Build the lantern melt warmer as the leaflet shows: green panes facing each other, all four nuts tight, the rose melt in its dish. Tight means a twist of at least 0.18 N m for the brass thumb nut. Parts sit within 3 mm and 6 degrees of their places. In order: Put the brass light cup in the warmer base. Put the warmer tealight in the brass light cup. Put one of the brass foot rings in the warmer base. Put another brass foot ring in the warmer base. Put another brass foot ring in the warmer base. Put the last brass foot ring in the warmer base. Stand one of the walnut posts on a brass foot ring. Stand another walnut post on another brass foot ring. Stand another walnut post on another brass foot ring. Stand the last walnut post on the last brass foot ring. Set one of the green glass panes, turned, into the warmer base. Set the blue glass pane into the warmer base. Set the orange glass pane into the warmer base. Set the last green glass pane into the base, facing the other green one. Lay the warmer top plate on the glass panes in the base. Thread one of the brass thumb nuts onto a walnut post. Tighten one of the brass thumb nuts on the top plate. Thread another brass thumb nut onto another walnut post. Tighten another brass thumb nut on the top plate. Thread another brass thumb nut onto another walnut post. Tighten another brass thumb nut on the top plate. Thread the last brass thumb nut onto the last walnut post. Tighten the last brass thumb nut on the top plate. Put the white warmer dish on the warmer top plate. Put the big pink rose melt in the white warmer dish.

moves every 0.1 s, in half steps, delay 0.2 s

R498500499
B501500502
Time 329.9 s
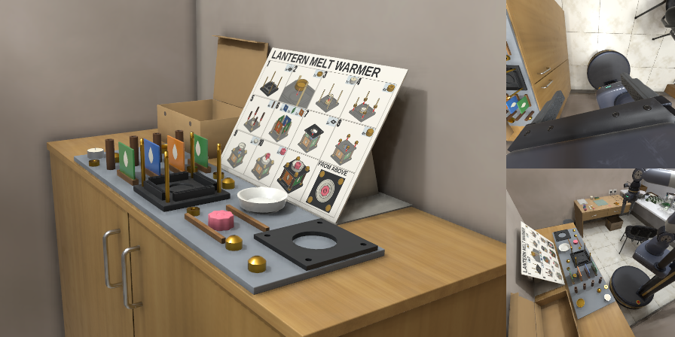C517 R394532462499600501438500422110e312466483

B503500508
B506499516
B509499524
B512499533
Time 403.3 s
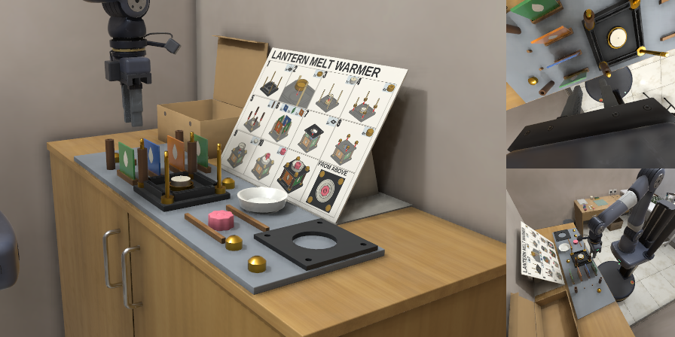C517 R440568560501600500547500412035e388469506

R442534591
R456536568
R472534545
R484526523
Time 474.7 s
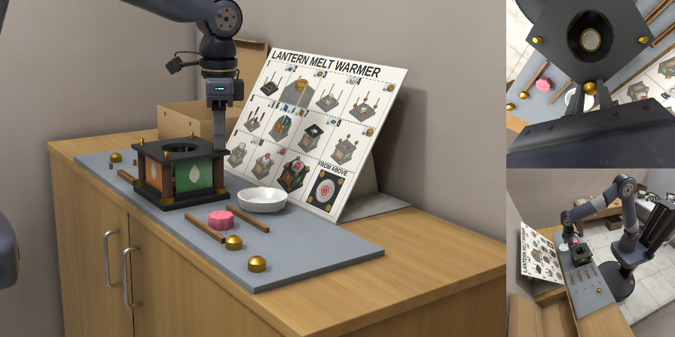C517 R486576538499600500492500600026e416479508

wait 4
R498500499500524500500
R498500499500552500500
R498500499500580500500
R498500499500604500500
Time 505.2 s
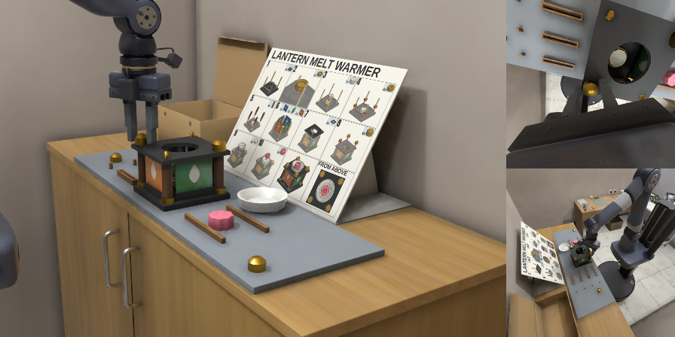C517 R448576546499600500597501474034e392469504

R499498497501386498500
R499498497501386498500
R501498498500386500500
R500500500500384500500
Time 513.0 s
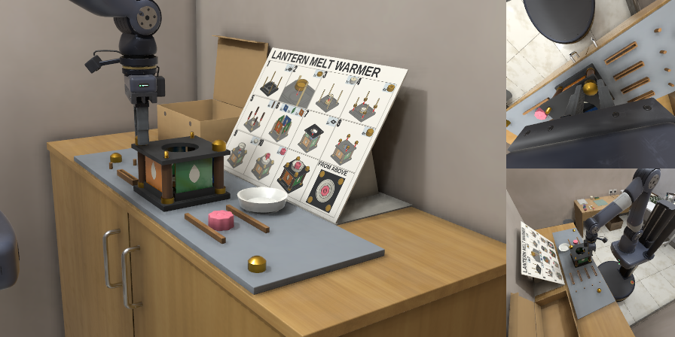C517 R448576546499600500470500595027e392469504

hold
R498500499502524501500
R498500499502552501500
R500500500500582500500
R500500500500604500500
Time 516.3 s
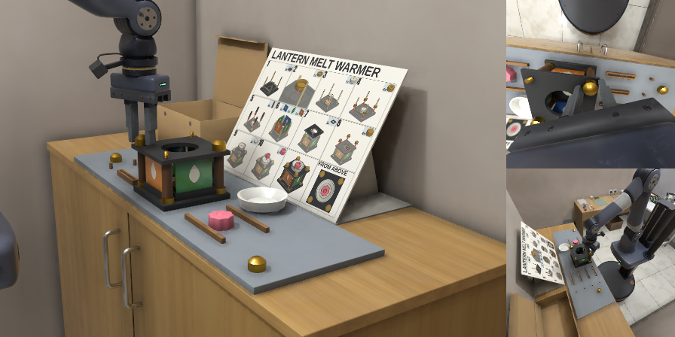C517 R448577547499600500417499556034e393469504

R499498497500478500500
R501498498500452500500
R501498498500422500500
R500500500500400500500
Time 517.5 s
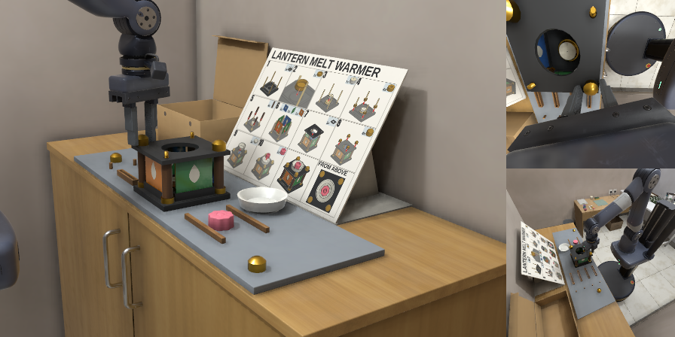C517 R448577546499600500445499416034e392469504

R500498500500388500500
R498500499500388500500
R498500499500388500500
R501500498500388500500
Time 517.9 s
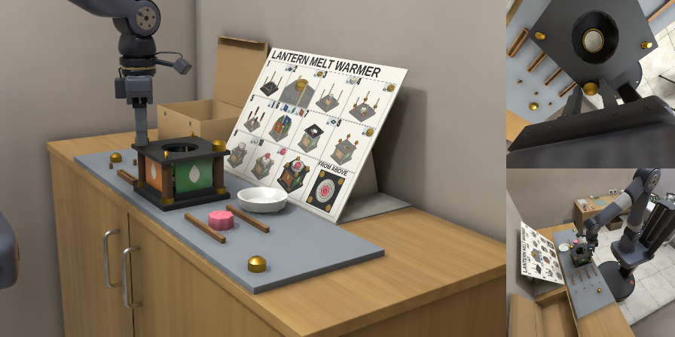C517 R448577546500600500536500407034e392469504

R501500498500388500500
R501500498500390500500
R500498500500388500500
R500498500500392500500
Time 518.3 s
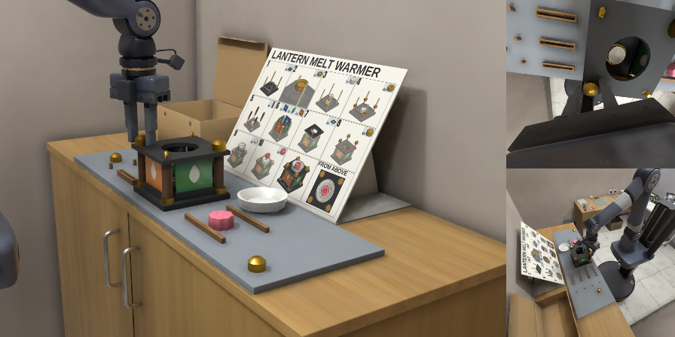C517 R448577546499600500589501455034e392469504

R499500497500410500500
R499500497500436500480
R501498498500466500500
R500498500
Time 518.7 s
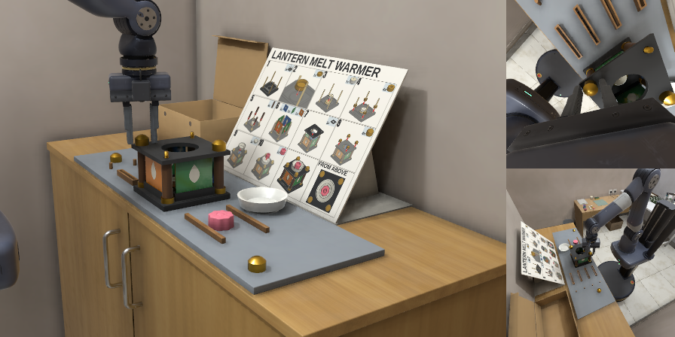C517 R448577546499600501594501535034e393469504

hold
R500498500500500500500
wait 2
R500498500500522500500
R500498500500548500500
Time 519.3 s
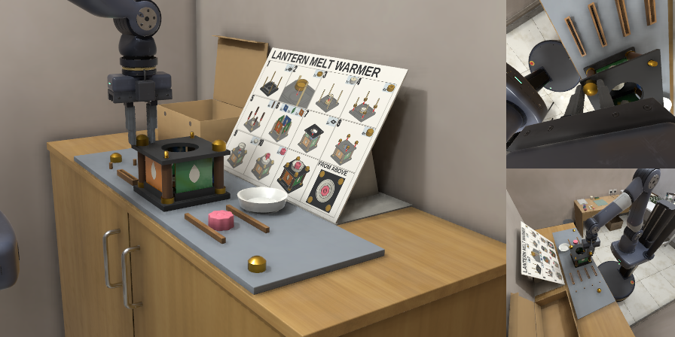C517 R448577546499600500590501543026e393469504

R500500500500574500500
R500500500500596500500
R500500500500606500500
R500500500500608500500
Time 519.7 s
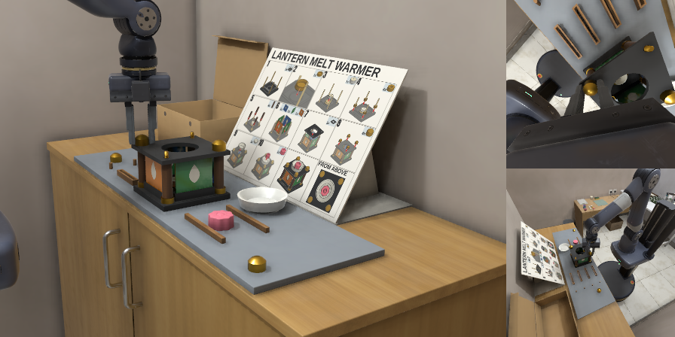C517 R448577546499600500599501513026e393469504

R500500500500608500500
R500500500500608500500
R500500500500608500500
R500500500500608500500
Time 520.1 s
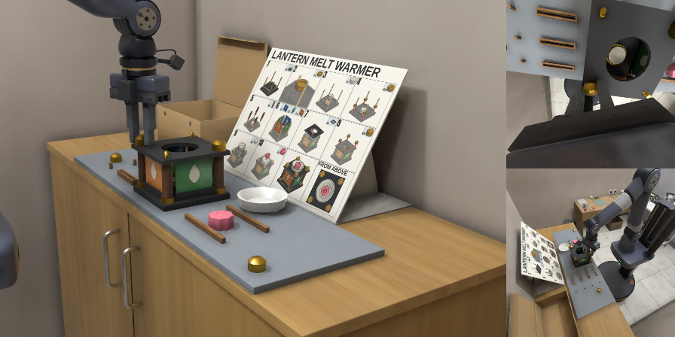C517 R448577546499600500572501431026e393469504

R500500500500608500500
R500500500500606500500
R500500500500600500500
R500500500500592500500
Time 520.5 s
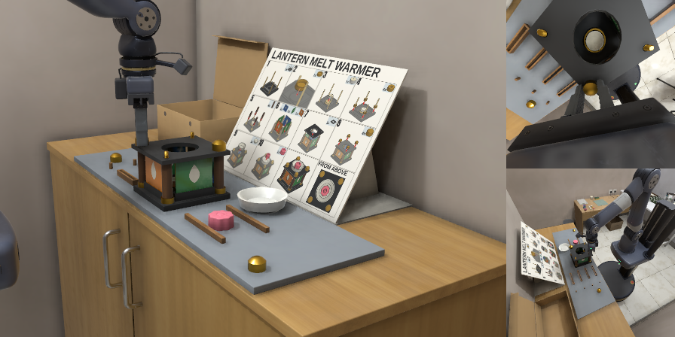C517 R448577546499600500500500400026e393469504

R500500500500578500500
R500498500500562500500
R500498500502536501500
hold
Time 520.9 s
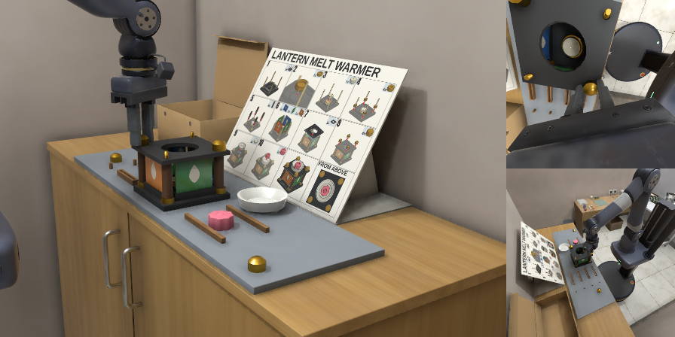C517 R448577546499600500446499416027e393469504

R501500498500502500500
hold
R501500498500506500500
R501500498500532500500
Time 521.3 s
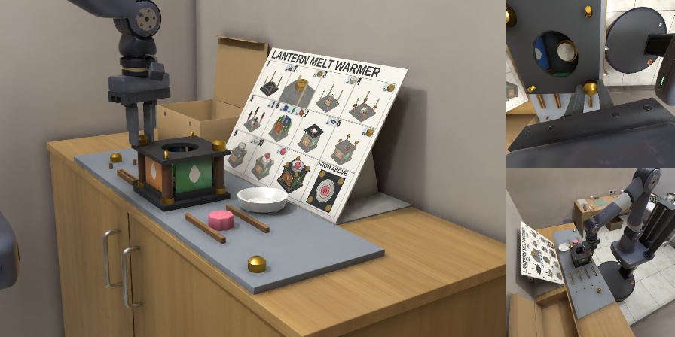C517 R448577546499600500433499426026e393469504

R501500498500560500500
R500500500500572500500
R500498500500570500500
R500498500500566500500
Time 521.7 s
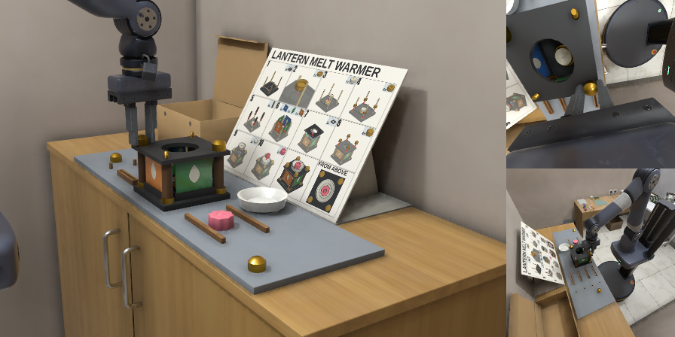C517 R448577546499600500414499448026e393469504

R501500498500562500500
R501500498500558500500
R501500498500552500500
R501500498500532500500
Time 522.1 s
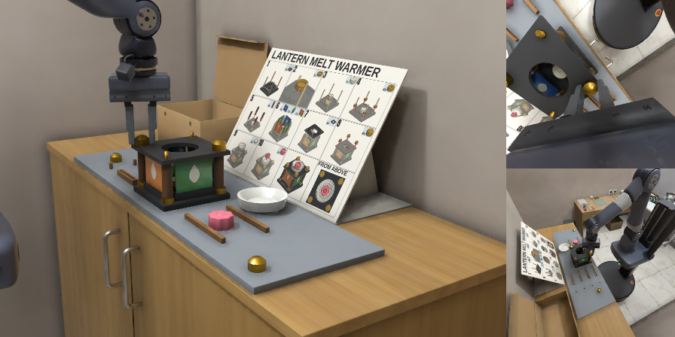C517 R448577546499600500400499493027e393469504

hold
hold
R500500500500500500515
R500500500500500500514
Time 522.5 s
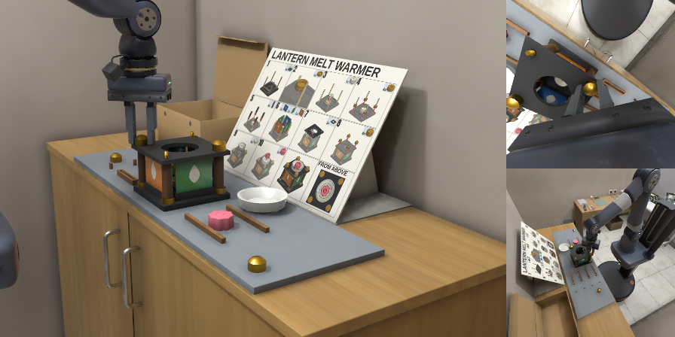C517 R448577546499600500401499512026e393469504

hold
R499498497
hold
hold
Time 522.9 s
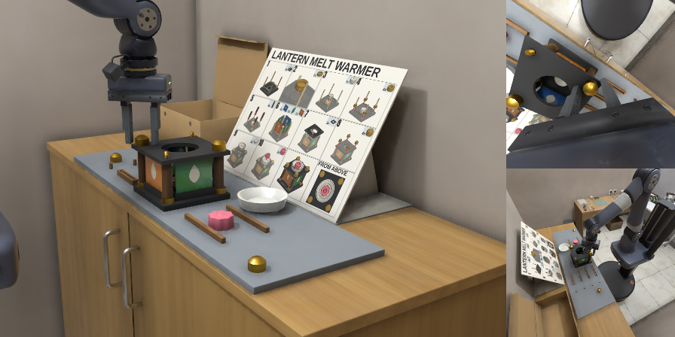C517 R448577546499600500401499512040e393469504

hold
R501480498
R499460502500498500500
R490456518500482500500
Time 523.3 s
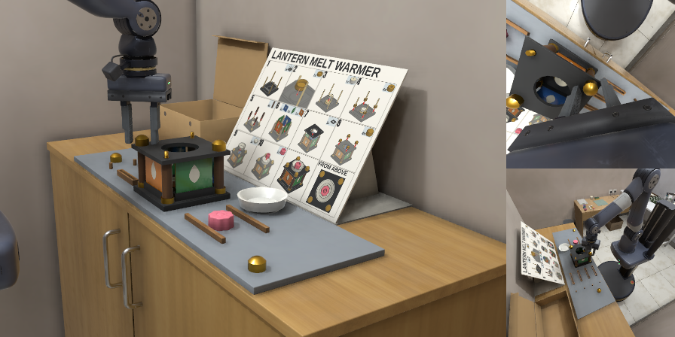C517 R448575546499600500401499512040e392469504

R479464539500462500505
R470480561500436500500
R464496574500414500500
R464510574500402500497
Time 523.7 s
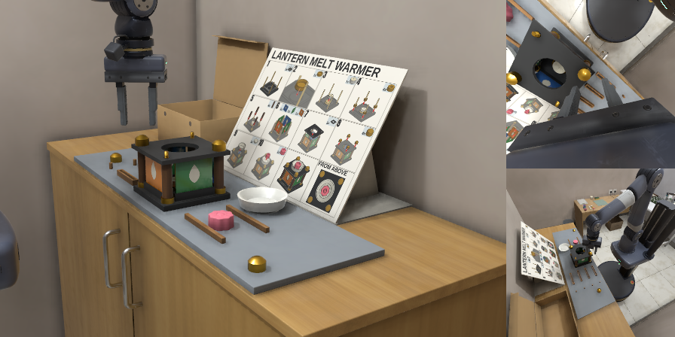C517 R444568554499600500401499484045e389469504

R467514568500398500500
R470518566500398500500
R472520562502400501500
R471522559502400501500
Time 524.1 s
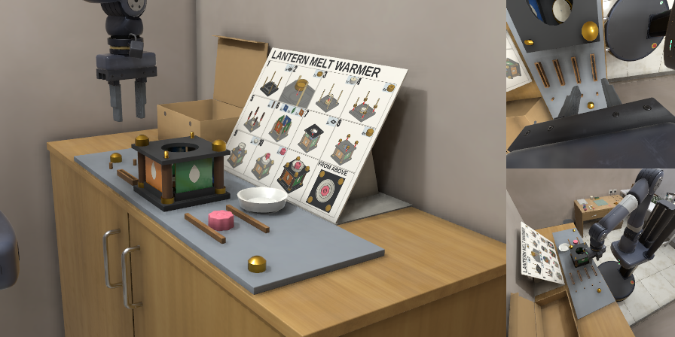C517 R437571570500600499439499421042e391471512

R471522557500398500500
R473526560500398500500
R472530562500400500500
R469536563500402500500
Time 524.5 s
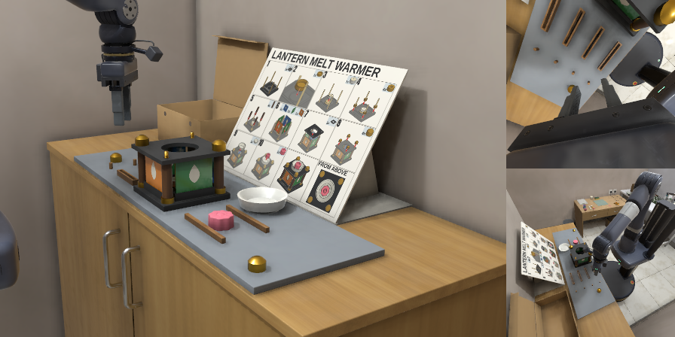C517 R432575582500600499502499400042e392473518

R470542561500406500500
R475544550502426501500
R482542538502446501500
R490532519500470500500
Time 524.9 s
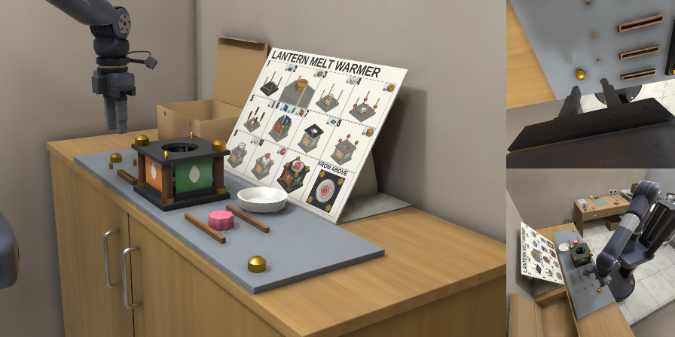C517 R425584596500600499566499425042e394478530

R495522507500488500500
hold
R501502498
hold
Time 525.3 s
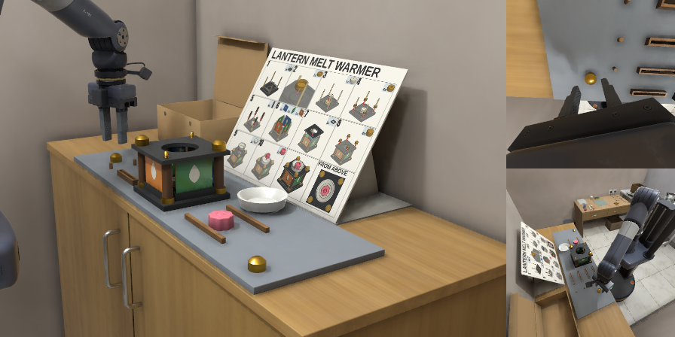C517 R423591600500600499580500440042e394482537

hold
R499498497
hold
R500498496
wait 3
R499518497
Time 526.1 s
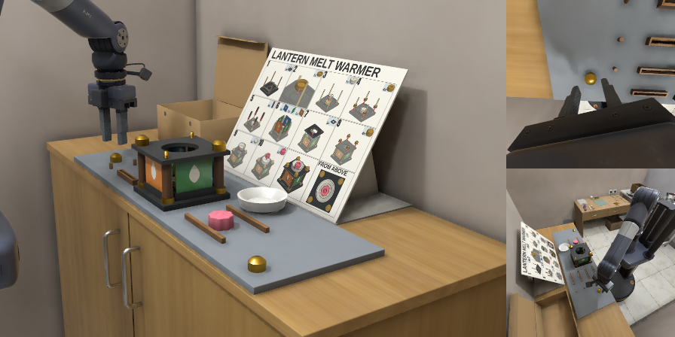C517 R423591600500600500579500439042e394482537

R499536497
R499542497
R501534498
R501524498
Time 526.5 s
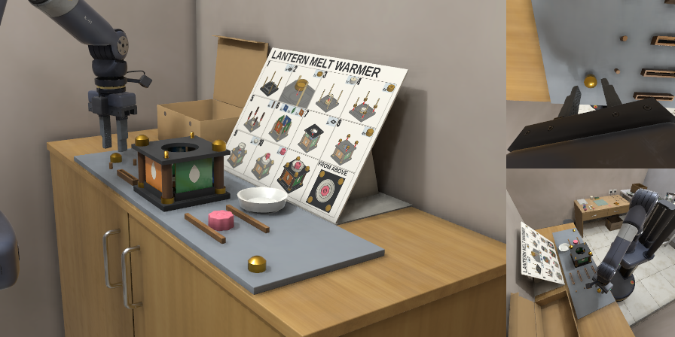C517 R423596600500600499579500439042e395483538

R499514497
R499506497
hold
hold
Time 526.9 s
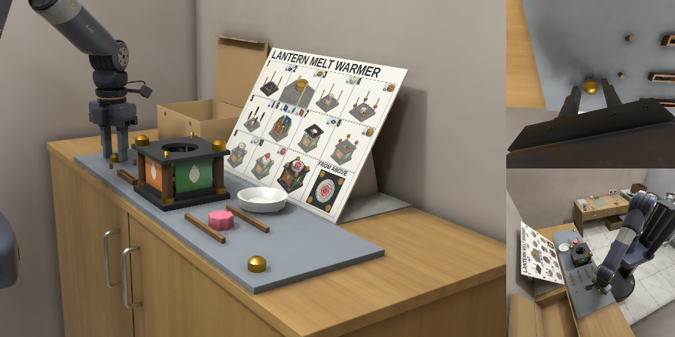C517 R423601600500600500579500439042e396486541

R501498498500498500473
hold
hold
hold
hold
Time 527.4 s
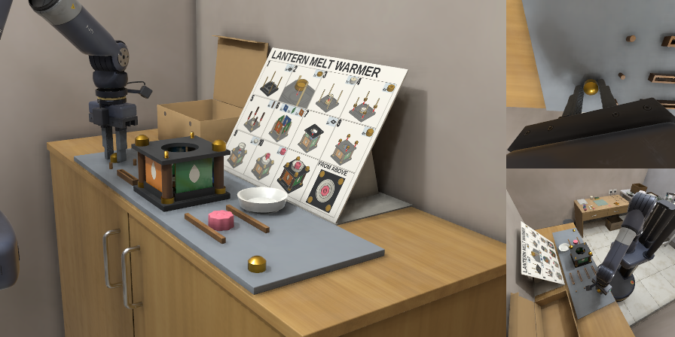C517 R423601600500600499580500440027e397486541

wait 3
R502478494502496501500
R507452490502486501500
R525428478500458500500
R542414463498426499500
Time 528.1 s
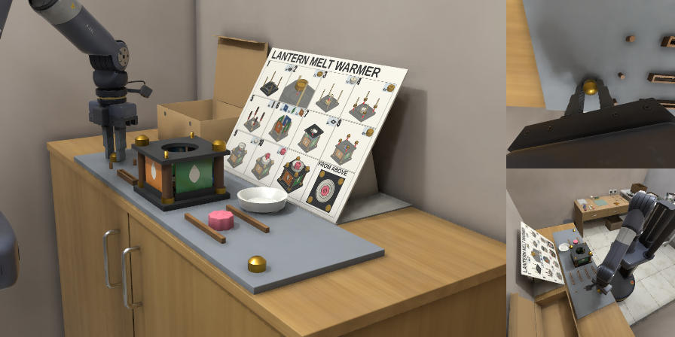C517 R424598599500600500581500442026e396483538

R554418453498408499500
R559428449500398500500
R560442449500394500500
R558450451498396499500
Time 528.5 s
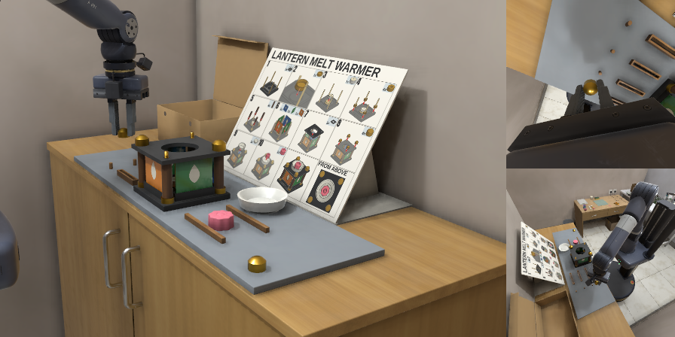C517 R431583593500600500599500485026e396478530

R558454451499396497500
R560458449500394500500
R563460448500394500500
R566464446498394499500
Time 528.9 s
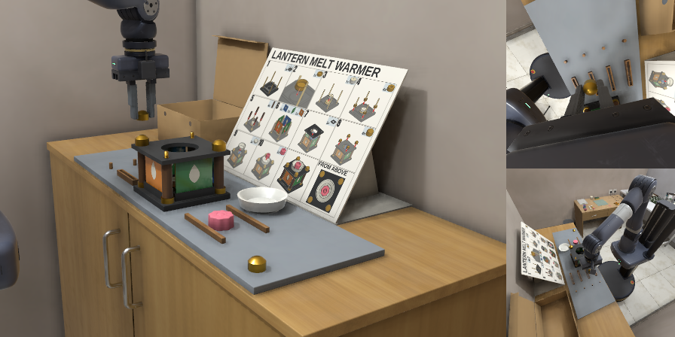C517 R446570581499600501574500567026e398475520

R571466439499396497500
R575470436500402500500
R570484443500422500500
R554502455500448500500
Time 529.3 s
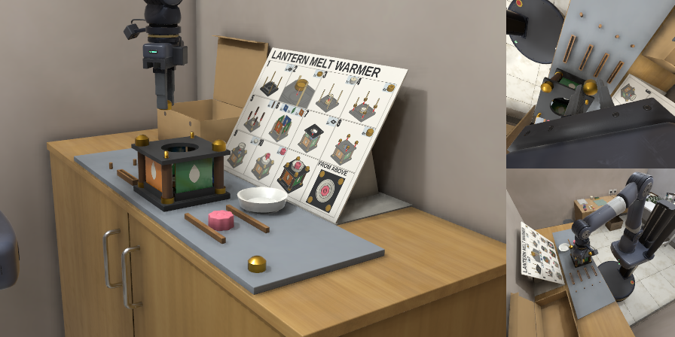C517 R461563569499600500505500600026e402474515

R531512472499470497500
R514514487499488497500
R502510494
hold
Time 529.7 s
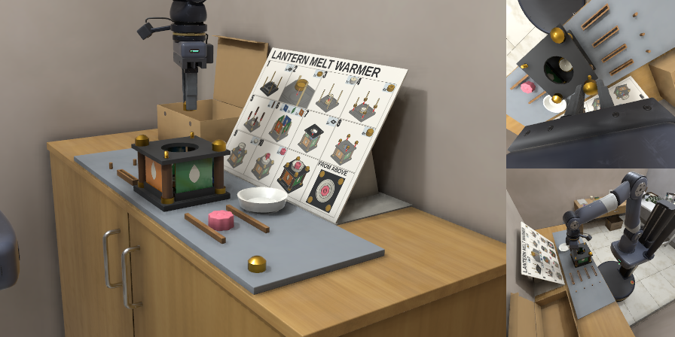C517 R471563561499600500472499596026e406475514

hold
hold
R500516500
R500536500
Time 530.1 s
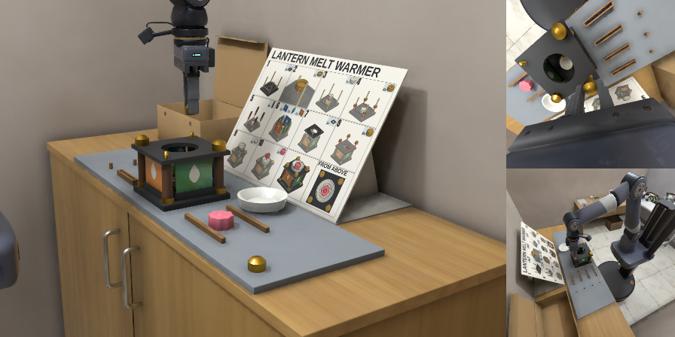C517 R471564561499600500471500596026e406476514

R500542500
R498534499
R498526499
R498520499
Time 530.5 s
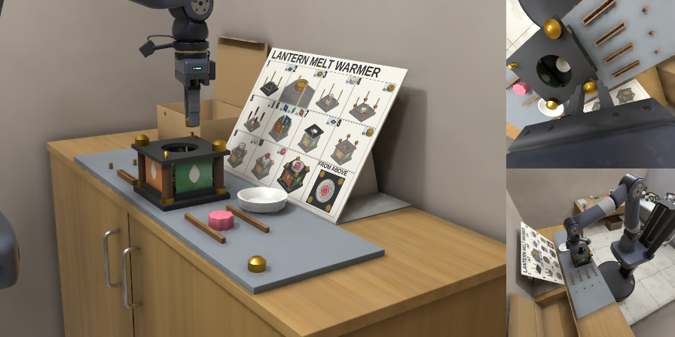C517 R471572561499600500471500596026e409477516

R499512497
R499508497
hold
hold
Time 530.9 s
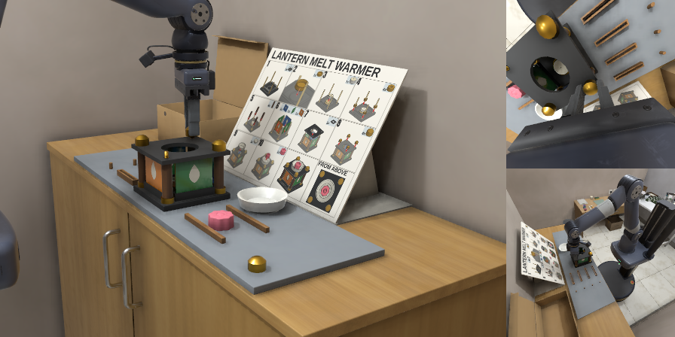C517 R471576561499600500471500596026e410478516

R498500499500524500500
R498500499500552500500
R499500497502580501500
R499500497502602501500
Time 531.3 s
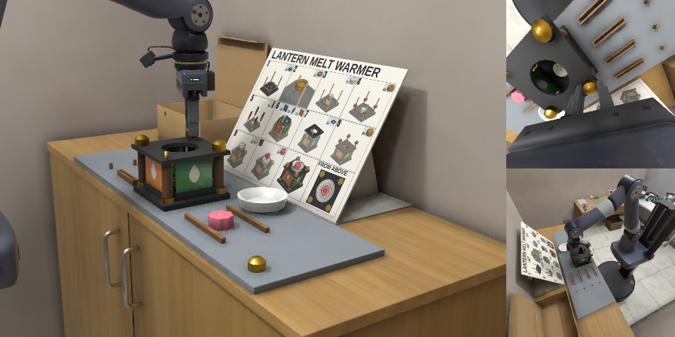C517 R471576561499600500490500599026e410478516

R499500497500612500500
R498500499500614500500
R498500499500616500500
R498500499500616500500
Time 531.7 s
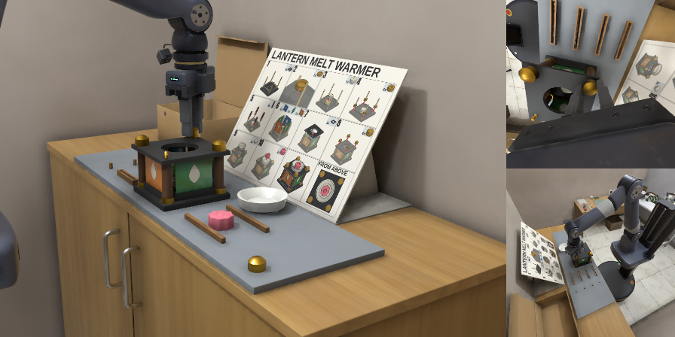C517 R471576561499600500564500577026e410478516

R498500499502614501500
R498500499502616501500
R498500499500616500500
R498500499500614500500
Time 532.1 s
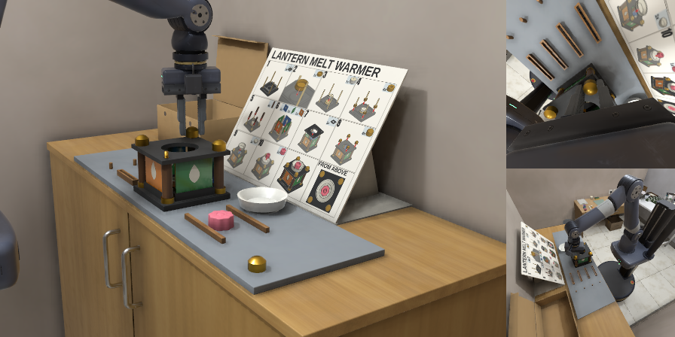C517 R471576561499600500600501500026e410478516

R498500499500614500500
R498500499500616500500
R500500500501616498500
R501500498501616498500
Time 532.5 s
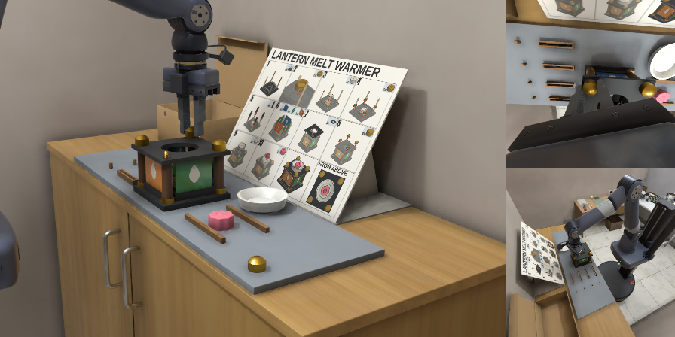C517 R471576561499600500566500425026e410478516

R499498497502614501500
R498498499502616501500
R498498499500614500500
R500498500500616500500
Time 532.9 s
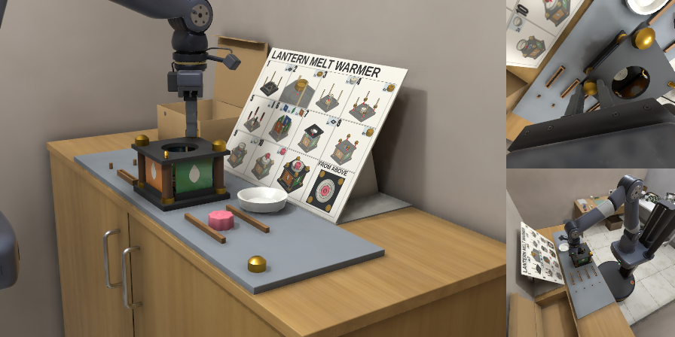C517 R471576561499600500485500401026e410478516

R500498500501616498500
R501498498501616498500
R499498497500614500500
R499498497500614500500
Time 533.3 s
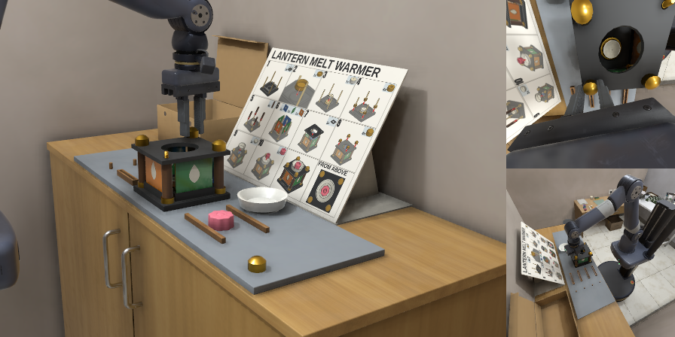C517 R471576561499600500415499448026e410478516

R499498497500614500500
R499498497500610500500
R499498497501592498500
R499498497500568500515
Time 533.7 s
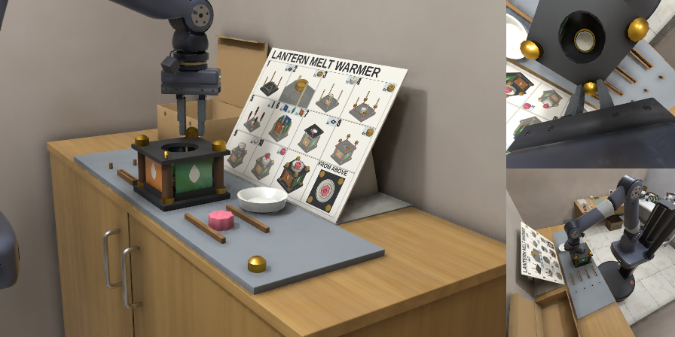C517 R471576561499600500404499528026e410478516

R499498497500536500508
hold
R498498499500502500500
hold
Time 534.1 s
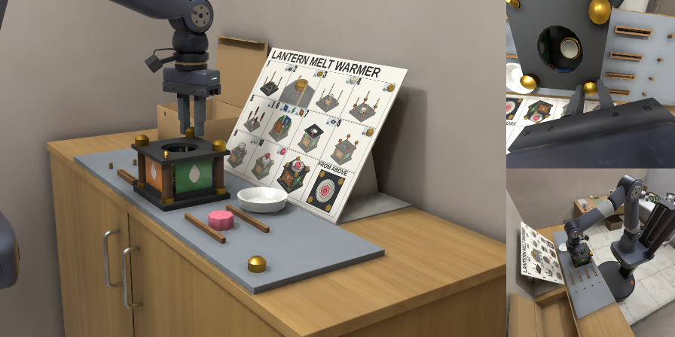C517 R471576561499600500418499557026e410478516

hold
R501500498500496500500
R501500498500476500500
R499500497500450500500
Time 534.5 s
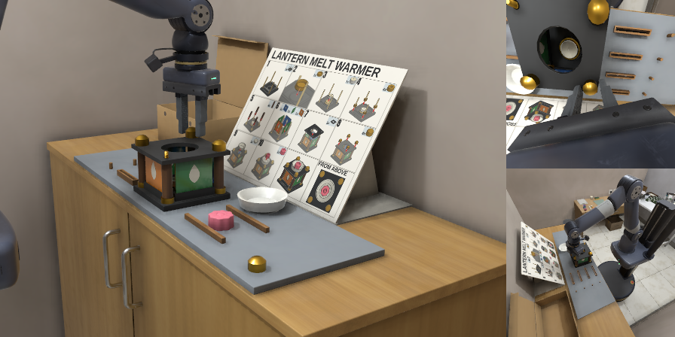C517 R471576561499600500418499557034e410478517

R499500497500420500500
R499500497500396500500
R499500497500386500500
R498498499500386500500
